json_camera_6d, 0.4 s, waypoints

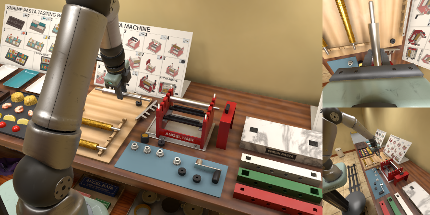R -146 -53 1156, 7 65 75, 33 -73 60, 24. Base. Camera 777, 2 -81 -59
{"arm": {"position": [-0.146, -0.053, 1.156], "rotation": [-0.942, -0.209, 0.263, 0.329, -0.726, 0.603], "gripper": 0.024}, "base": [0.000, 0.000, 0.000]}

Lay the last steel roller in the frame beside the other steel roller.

{"arm": {"position": [-0.048, -0.080, 1.118], "rotation": [-0.939, -0.209, 0.273, 0.307, -0.866, 0.394], "gripper": 0.000}, "base": [0.000, 0.000, 0.000]}
